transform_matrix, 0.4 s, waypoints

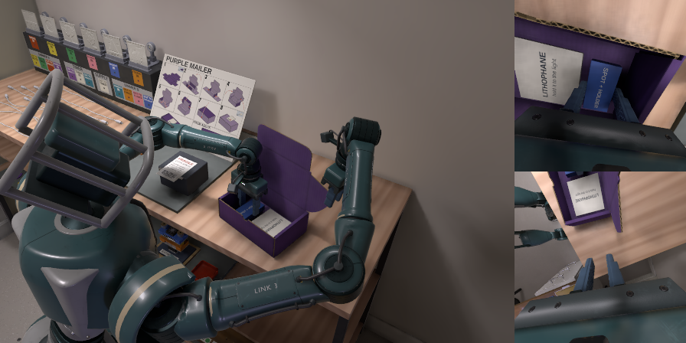R 520 -252 1085, 0 18 -98, 100 0 0, 23. L 500 20 889, 0 0 -100, 1 100 0, 48. Base. Camera -134 -613 1726, 57 54 -61, 70 -71 2
right matrix: -0.001 1.000 -0.002 0.520 0.984 0.001 0.178 -0.252 0.178 -0.002 -0.984 1.085; gripper: 0.023
left matrix: -1.000 0.006 0.002 0.500 0.006 1.000 -0.004 0.020 -0.002 -0.004 -1.000 0.889; gripper: 0.048
base: 0.000 0.000 0.000

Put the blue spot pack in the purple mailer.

right matrix: 0.000 1.000 -0.004 0.520 0.984 0.001 0.178 -0.252 0.178 -0.003 -0.984 1.084; gripper: 0.024
left matrix: -1.000 0.006 0.000 0.499 0.006 1.000 -0.005 0.020 0.000 -0.005 -1.000 0.885; gripper: 0.063
